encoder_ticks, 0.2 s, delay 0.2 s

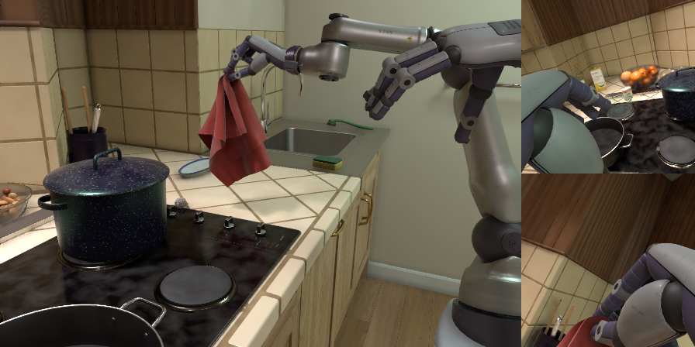R joints -10 11 76 85 -20 -96, 651 -297 376, 81 -5 -59, 56 -25 79, 0, tips 17 40 138, 23 56 139, 6 56 139, -11 28 71. L joints -95 -23 119 -62 103 105, 237 162 373, 45 -23 -86, -87 -35 -35, 106, tips 17 12 136, 28 -115 137, 6 -116 138, -18 -116 134. Camera 277 712 464, 27 -91 -31, -96 -29 1
1934,2177,2910,3018,1815,952,0,17,40,138,23,56,139,6,56,139,-11,28,71,963,1786,3405,1348,3215,3245,106,17,12,136,28,-115,137,6,-116,138,-18,-116,134

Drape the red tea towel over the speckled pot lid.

1870,2322,2722,2898,1805,1091,0,21,81,118,21,34,129,5,36,126,-11,28,70,964,1785,3405,1348,3214,3245,106,17,12,136,28,-115,137,6,-116,138,-18,-116,134
